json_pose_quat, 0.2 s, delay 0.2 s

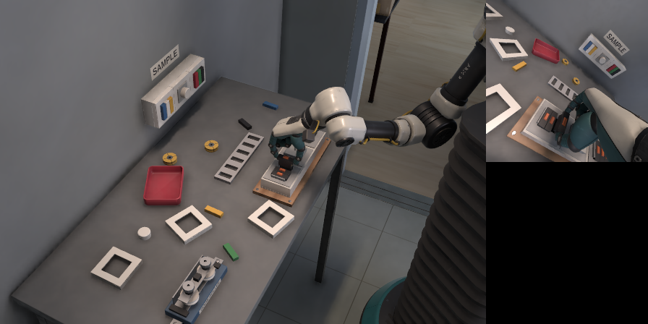R 471 -349 92, 0 0 -100, 61 -80 0, 26, tips 15 17 124, 15 72 125, 7 45 63, -10 42 56, -22 41 51. Base. Camera 1017 541 1042, -31 -66 -68, -90 43 0
{"arm": {"position": [0.471, -0.349, 0.092], "rotation": [0.000, 0.947, 0.320, -0.002], "gripper": 0.026, "thumb": [0.015, 0.017, 0.124], "index": [0.015, 0.072, 0.125], "middle": [0.007, 0.045, 0.063], "ring": [-0.010, 0.042, 0.056], "little": [-0.022, 0.041, 0.051]}, "base": [0.000, 0.000, 0.000]}

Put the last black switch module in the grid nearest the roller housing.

{"arm": {"position": [0.471, -0.350, 0.081], "gripper": 0.011, "thumb": [0.017, 0.032, 0.122], "index": [0.016, 0.056, 0.121], "middle": [0.007, 0.044, 0.063], "ring": [-0.011, 0.042, 0.056], "little": [-0.021, 0.041, 0.051]}}
